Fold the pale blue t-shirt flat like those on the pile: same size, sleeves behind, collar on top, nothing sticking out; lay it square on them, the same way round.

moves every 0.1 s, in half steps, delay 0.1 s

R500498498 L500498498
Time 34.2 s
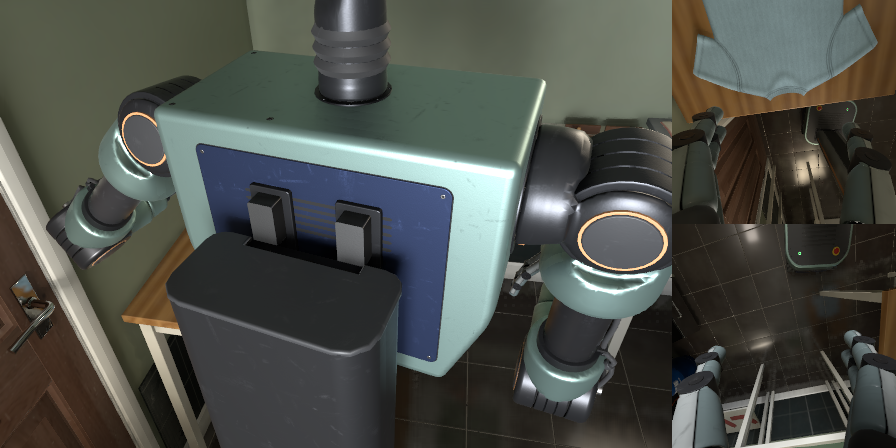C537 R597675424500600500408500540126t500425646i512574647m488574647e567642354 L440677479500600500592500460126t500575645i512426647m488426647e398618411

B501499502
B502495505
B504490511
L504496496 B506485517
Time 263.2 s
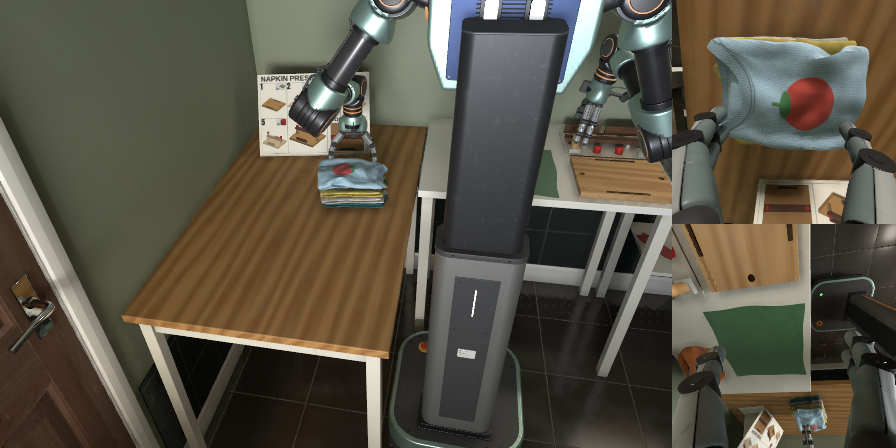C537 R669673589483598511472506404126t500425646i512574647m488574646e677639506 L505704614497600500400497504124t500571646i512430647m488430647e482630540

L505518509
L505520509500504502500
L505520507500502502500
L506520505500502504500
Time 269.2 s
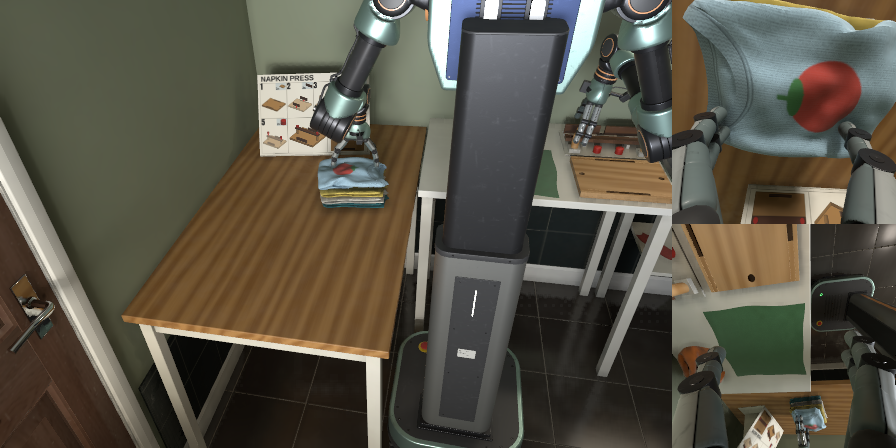C537 R669673589483598511472506404126t500425646i512574647m488574646e678639506 L506711620494600500400494493123t500571646i512430647m488430647e492636544

L499472494
L499472490500502498500
L498470484500502496500
L496470479500502496500
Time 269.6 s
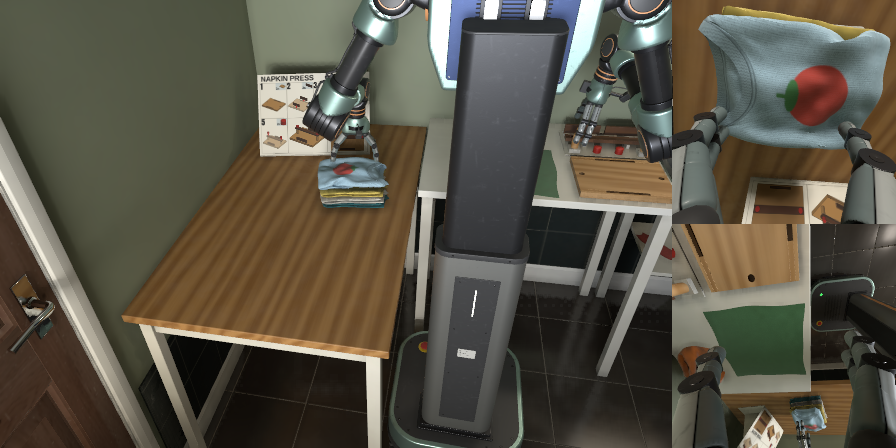C537 R669673589483598511472506404126t500425646i512574647m488574646e678639506 L506707619495600500400495494124t500571646i512430647m488430647e489635543

L495472475500504496500t500501500
L495476473
L495478471498502498500
L497482474498502498500
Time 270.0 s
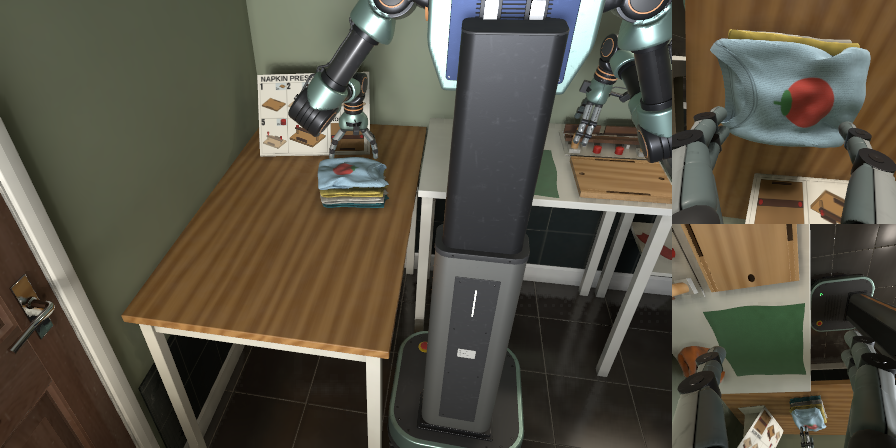C537 R669673589483598511472506404126t500425646i512574647m488574646e678639506 L505701615497600501400497496124t500571646i512430647m488430647e481629540

L495486473500504498500
L495488473
L497488472500502498500
L499490472500502498500
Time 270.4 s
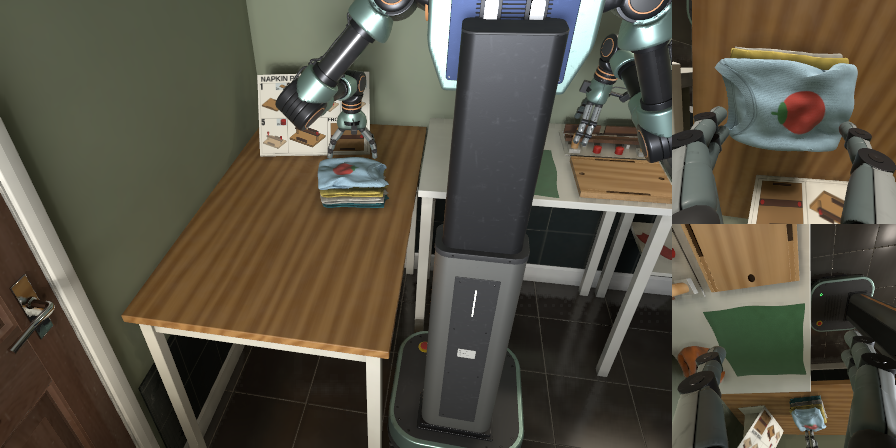C537 R669673589483598511472506404126t500425646i512574647m488574646e677639506 L504698609498600500400498498125t500572646i512430647m488430647e474623538

L499492472
L499494474500502498500
L499494476
L498496480
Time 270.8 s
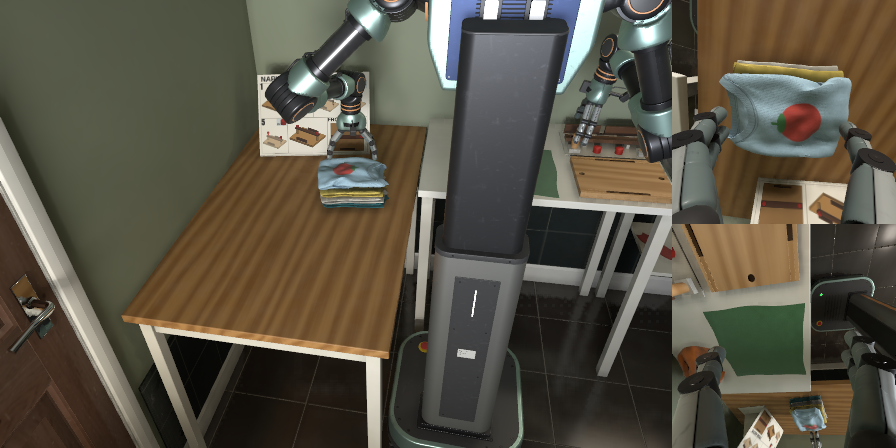C537 R669673589483598511472506404126t500425646i512574647m488574646e677639506 L504697604500600501400500499125t500572646i512430647m488430647e468616536

L500498482500502500500
L499498488
hold
hold
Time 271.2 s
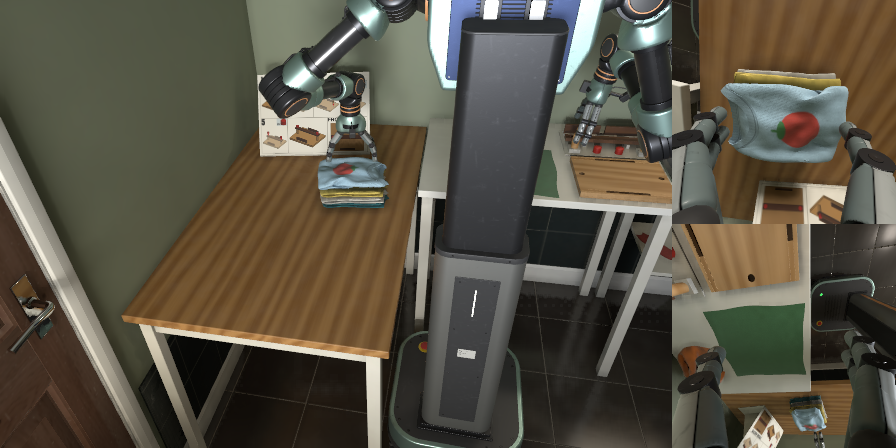C537 R669673589483598511472506404126t500425646i512574647m488574646e677639506 L504697601500600501400500500125t500572646i512430647m488430647e466614535

hold
L500498502500508500500t500495500i500504500m500505500
L500500504500516500500
L499500506500522500500i500504500m500505500
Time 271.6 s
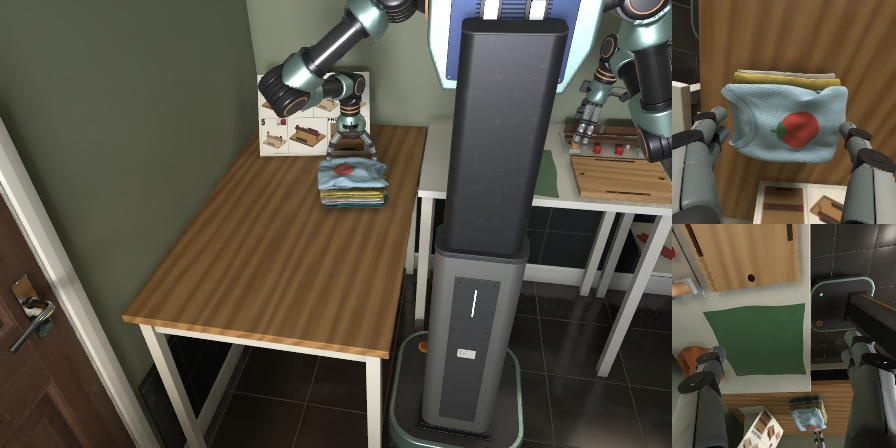C537 R669673589483598511472506404126t500425646i512574647m488574646e677639506 L504696601500600500400500502122t500571646i512431647m488431647e466614535

L499500506500524500500t500497500i500504500m500504500
L499500506500524500500i500504500m500503500
L499500506500524500500t500498500
L499500506500528500500t500501500i500500499m500501500
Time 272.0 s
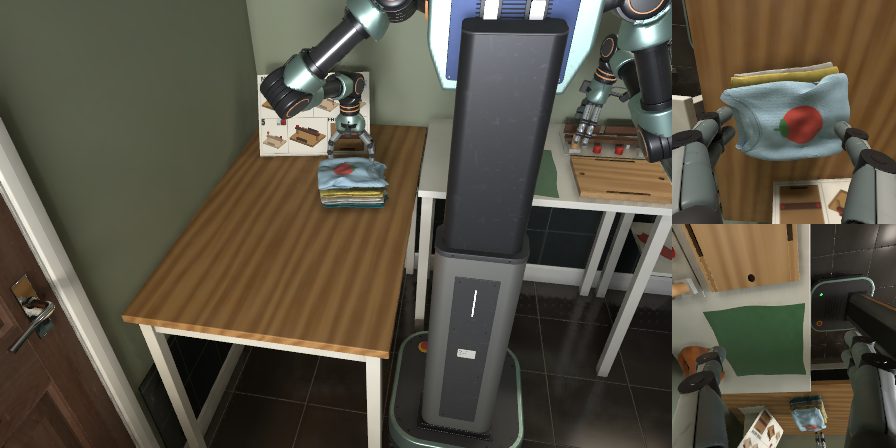C537 R669673589483598511472506404126t500425646i512574647m488574646e677639506 L504697603500600500402500520110t500565646i512437647m488437647e468616536

L501502506500530500500t500493501i500505501m500507501
L501502508500530500500t500499500i500501500m500502500
L499502508500530500500t500492501i500506501m500506501
L499502508500532500500t500502499i500498499m500497499
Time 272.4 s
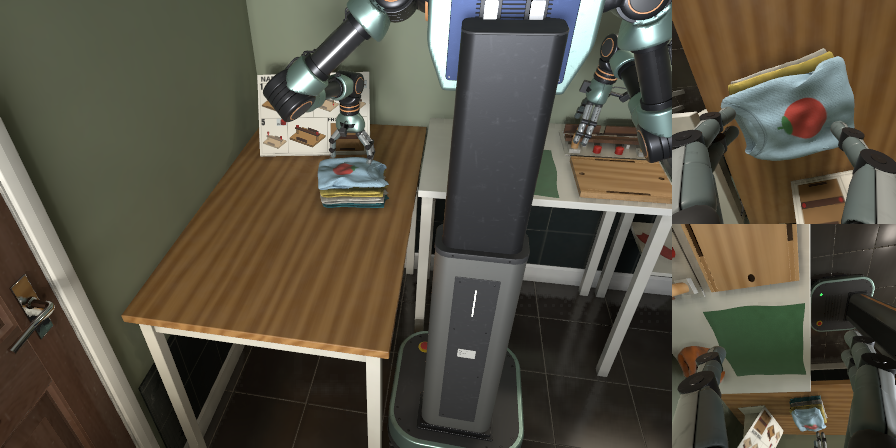C537 R669673589483598511472506404126t500425646i512574647m488574646e677639506 L504697604500600500407500538104t500561647i512440647m488441647e469617536

L499504508500532500500
L499504508500534500500
L499504508500536500500
L499504508500536500500
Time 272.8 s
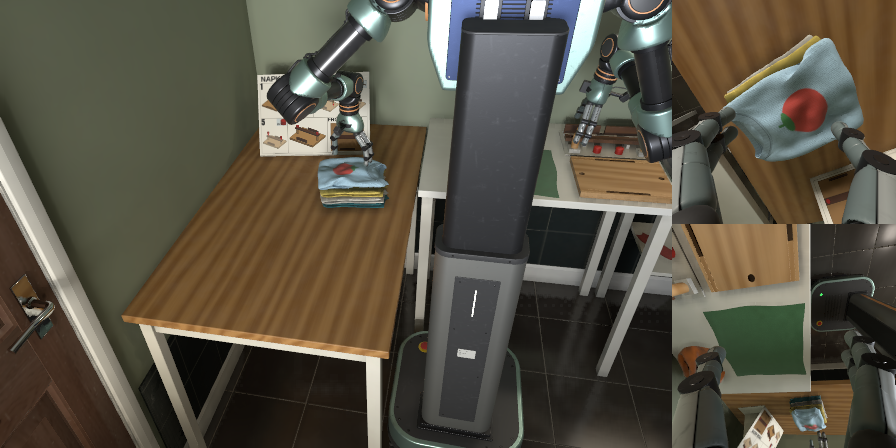C537 R669673589483598511472506404126t500425646i512574647m488574646e677639506 L503699607500600500421500561107t500563646i512439647m488439646e471620537

L499504508500538500500
L499506510500538500500
L501506510500538500500
L501508510502540500500
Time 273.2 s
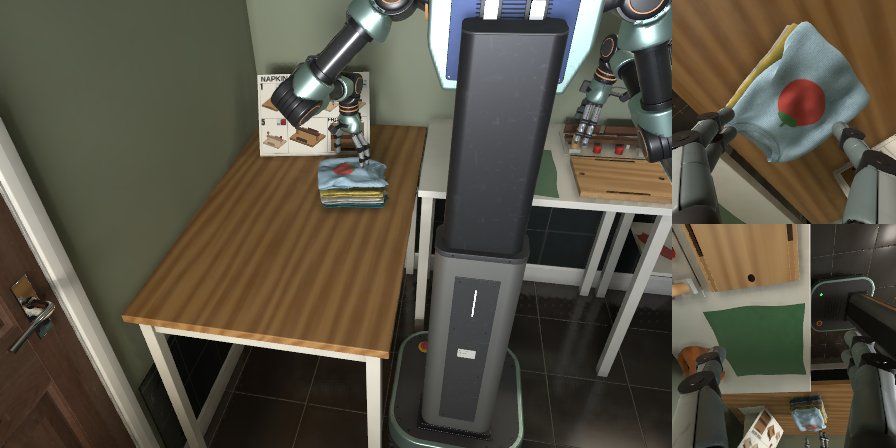C537 R669673589483598511472506404126t500425646i512574647m488574646e677639506 L503700609500600499437501578108t500563646i512438646m488439646e473622538

L499508510502540500500
L499508508500538500500
L499510506500538500500
L500512504500536500500
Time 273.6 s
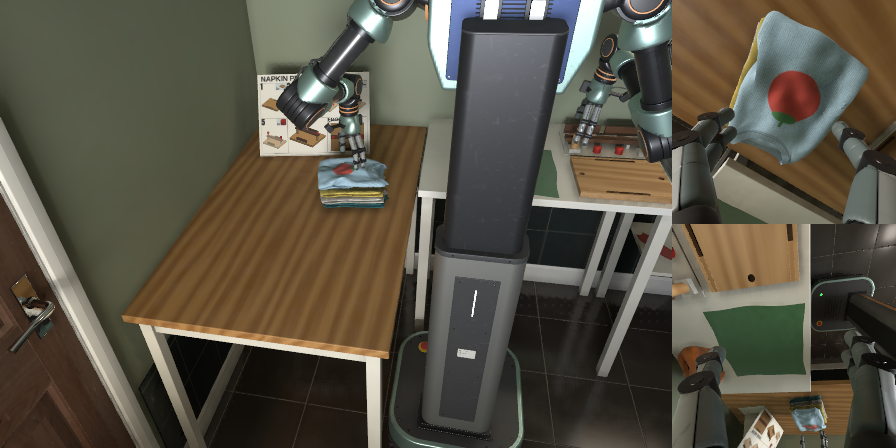C537 R669673589483598511472506404126t500425646i512574647m488574646e677639506 L503702611500600500461500592108t500563646i512438646m488439646e476625539

L500512504500532500500
L500512502500526500500
L498514502502522500500
L498514502502522500500
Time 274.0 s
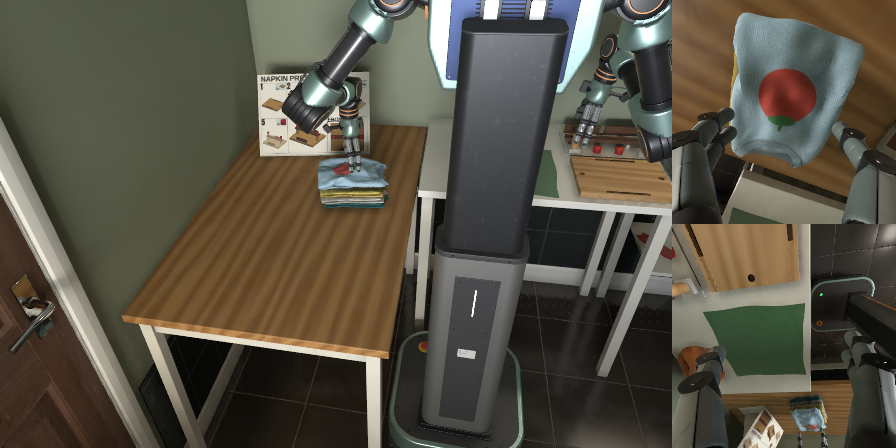C537 R669673589483598511472506404126t500425646i512574647m488574646e677639506 L503705612500600499483501599108t500563646i512438646m488439646e478627539

L500514500500520500500
L500514500500516500500
L500514498500512500500
L500514498
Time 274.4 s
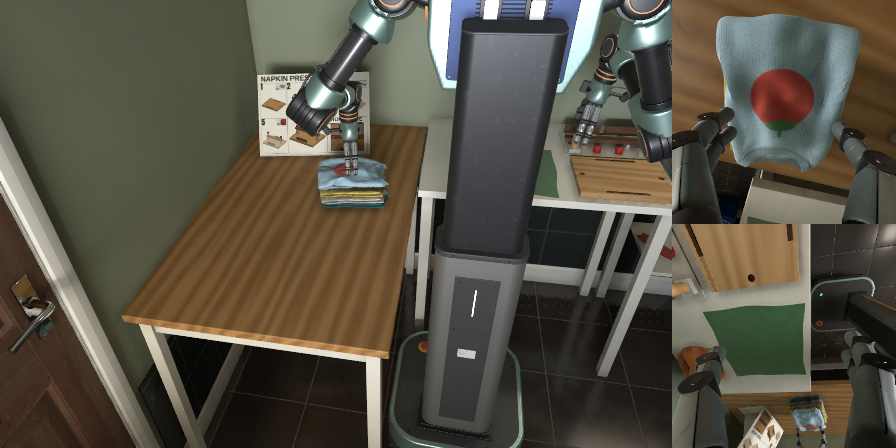C537 R669673589483598511472506404126t500425646i512574647m488574646e677639506 L503708613500600499497501600108t500563646i512438646m488439646e481629539

L500512498
L500512498
L500512498
L500512498
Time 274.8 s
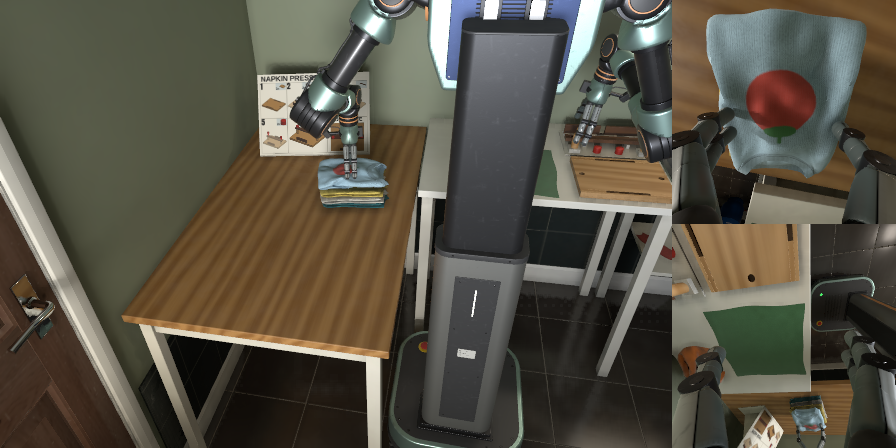C537 R669673589483598511472506404126t500425646i512574647m488574646e677639506 L503711613500600499500501600108t500563646i512438646m488439646e483631539

L500510498
L500510498
L500508498
L500508498
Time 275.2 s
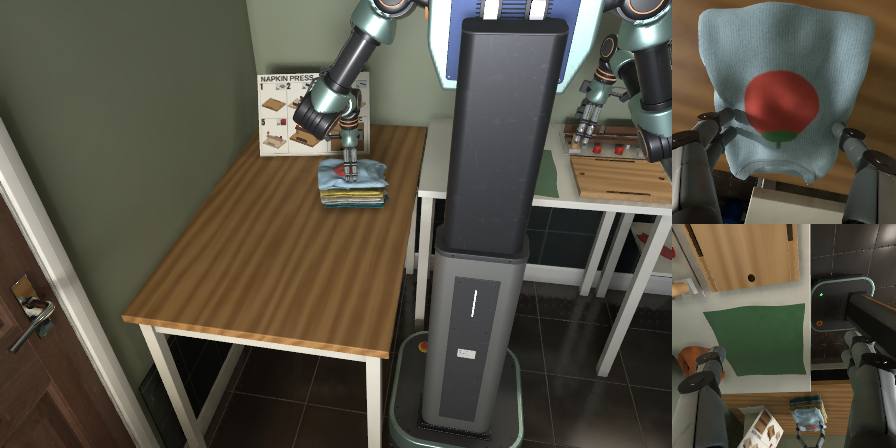C537 R669673589483598511472506404126t500425646i512574647m488574646e677639506 L503714613500600499500501600108t500563646i512438646m488439646e485632539

L500508498
hold
hold
hold
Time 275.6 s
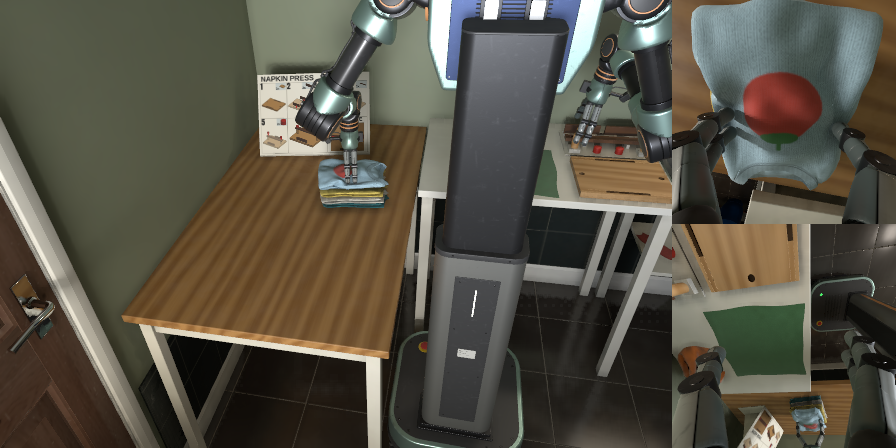C537 R669673589483598511472506404126t500425646i512574647m488574646e677639506 L503715613500600499500501600108t500563646i512438646m488439646e486633539

hold
L500502498t500499500
Lm500499501
L500502498
hold
L498502496
hold
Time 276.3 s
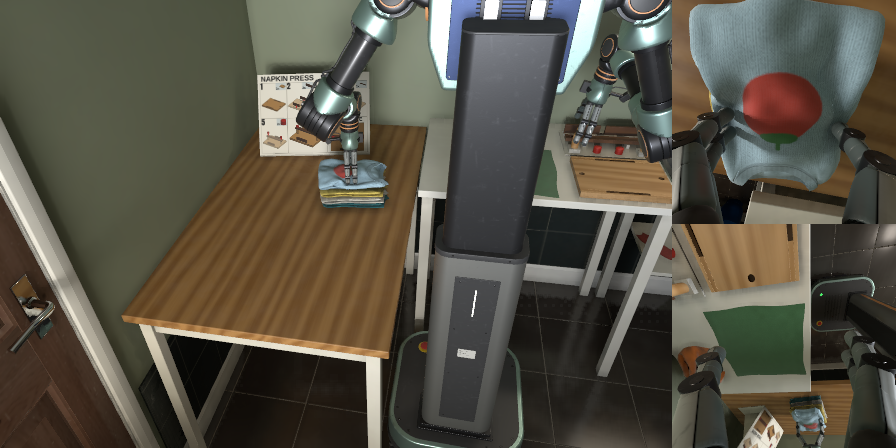C537 R669673589483598511472506404126t500425646i512574647m488574646e677639506 L503716613500600499500501600107t500563646i512438646m488438647e486633539

L500502496i500500501
L500502498m500499500
Lm500499499
L500502498m500500499
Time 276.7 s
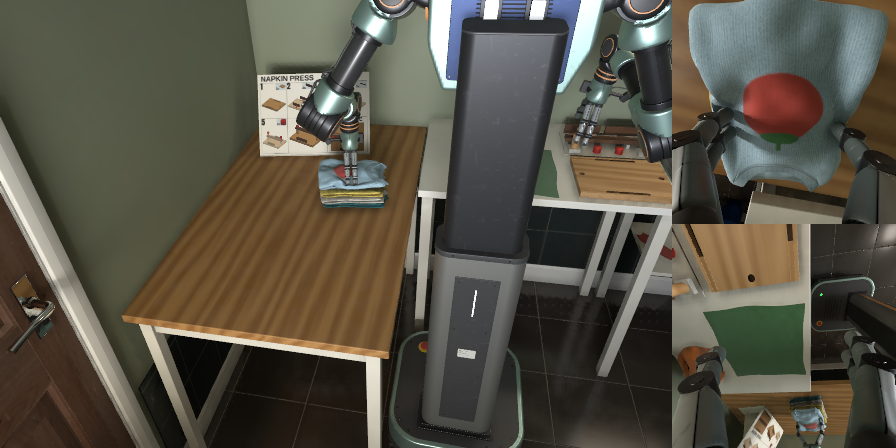C537 R669673589483598511472506404126t500425646i512574647m488574646e677639506 L503716613500600499500501600108t500563645i512438647m488438647e486633539

hold
L498502498t500501500
L498502498
Li500500499
L500502498
Lt500499500
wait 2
L500500498t500508500i500491500m500491500
L500500496t500510500i500489500m500489500
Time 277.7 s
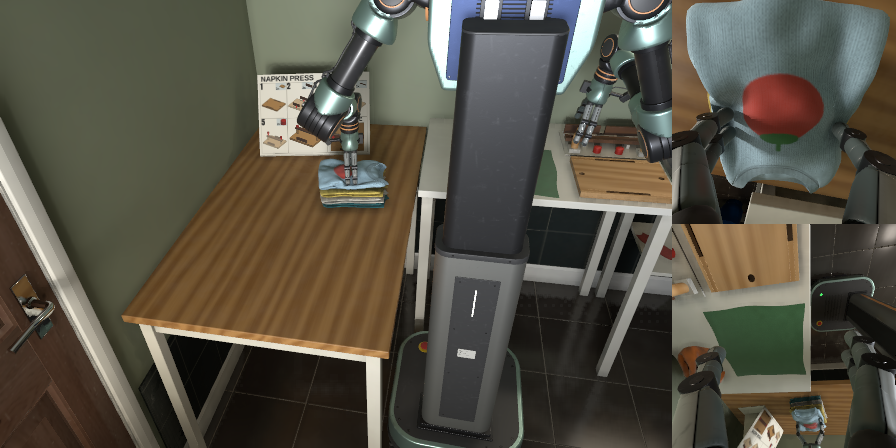C537 R669673589483598511472506404126t500425646i512574647m488574646e677639506 L503717613500600500500500600109t500563645i512437646m488438646e486633539

Lt500511499i500489500m500489500
L498498496t500507499i500493500m500494500
L498496496t500503499i500497500
L499496494t500499500i500501500
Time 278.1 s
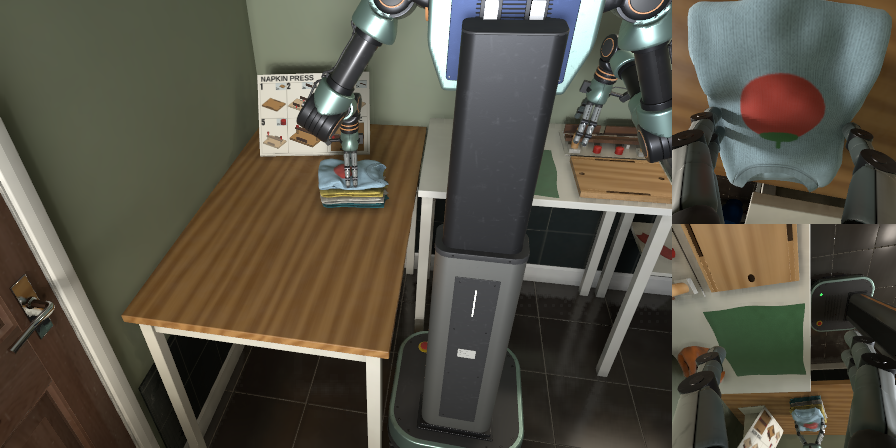C537 R669673589483598511472506404126t500425646i512574647m488574646e677639506 L503716612500600499500501600126t500576645i512424646m488425646e486633539

Lt500497501i500502501
L500496496t500492503i500505502m500505502
Lt500489504i500508503m500508503
Lt500487503i500510503m500510503
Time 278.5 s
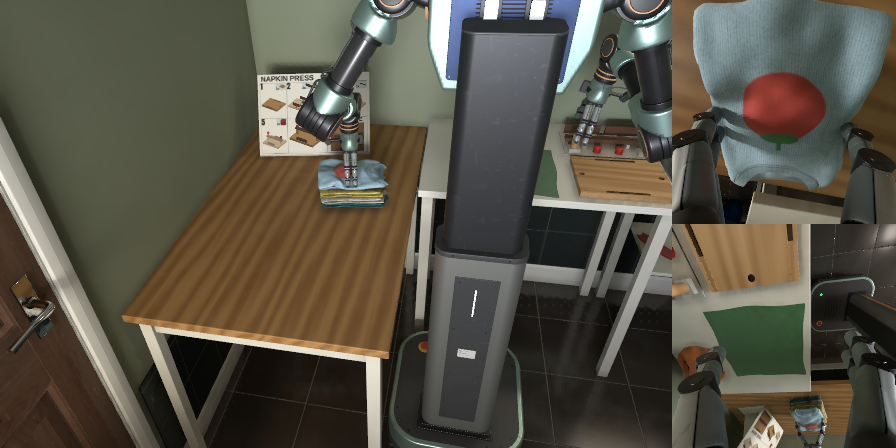C537 R669673589483598511472506404126t500425646i512574647m488574646e677639506 L503716612500600499500501600126t500571646i512427647m488426647e486633539

L500498498t500490502m500508502
hold
L500498498t500498500m500502500
Lt500501499i500500499m500500499
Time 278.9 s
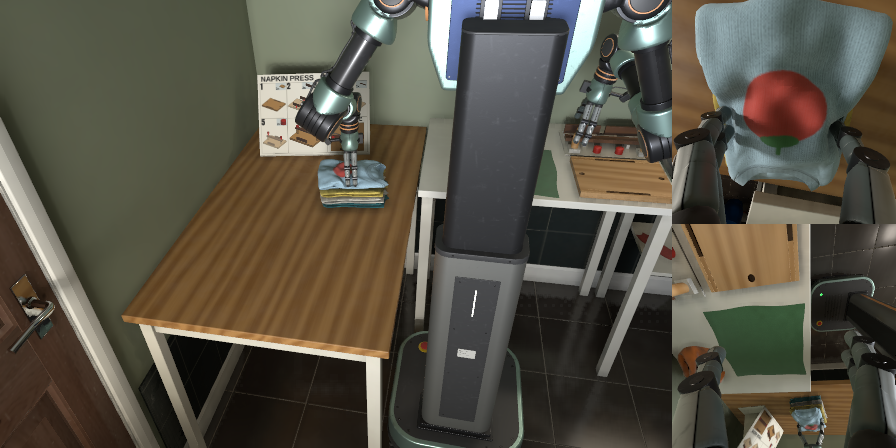C537 R669673589483598511472506404126t500425646i512574647m488574646e677639506 L503716612500600499500501600109t500560649i512434649m488435649e486633539

L500496498t500503499i500499499m500498499
Lt500503499m500498499
Lt500502499i500499499m500499499
Lt500502499i500499499m500499499
Lt500502499
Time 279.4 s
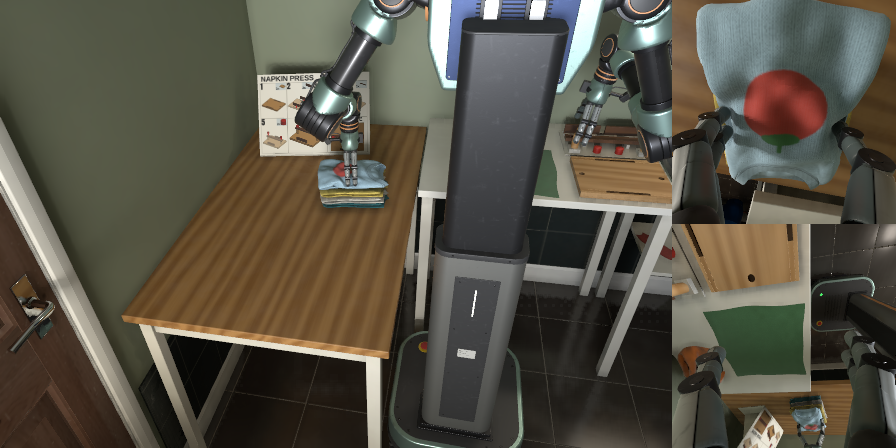C537 R669673589483598511472506404126t500425646i512574647m488574646e677639506 L503716612500600499500501600113t500564647i512433648m488433648e485632539

Li500499499m500499499
hold
L500496498t500503500i500498500m500498500
L500492500502502500500t500507500i500495500m500495500
L500490500t500509499i500494499m500494499
L500488500t500507499
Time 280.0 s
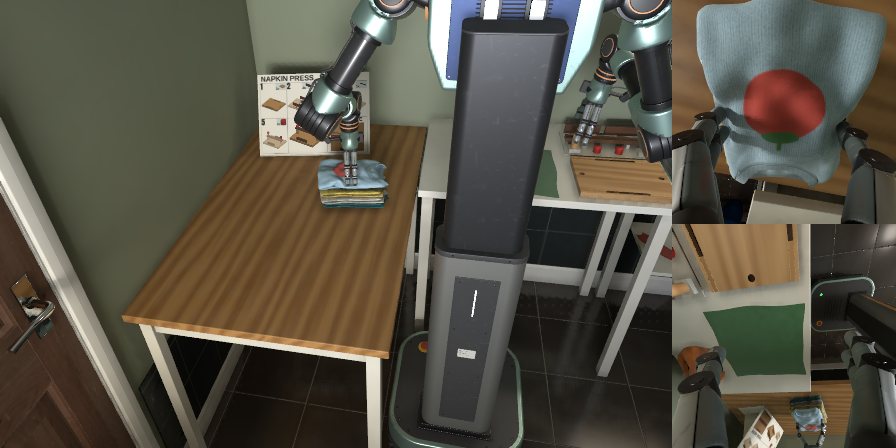C537 R669673589483598511472506404126t500425646i512574647m488574646e677639506 L503715612500600500500500600124t500570646i512429647m488429647e485632538

L498488500i500498500m500498500
L498486500i500499500m500499500
L500486500
L500484498
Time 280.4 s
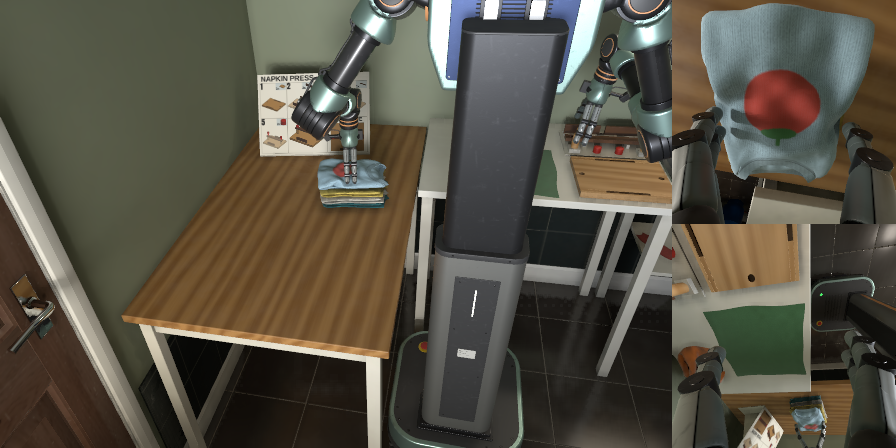C537 R669673589483598511472506404126t500425646i512574647m488574646e677639506 L502712612500600500501500600126t500575645i512426647m488426647e484631539

L500484498
L500482498
L500482500
L500482498
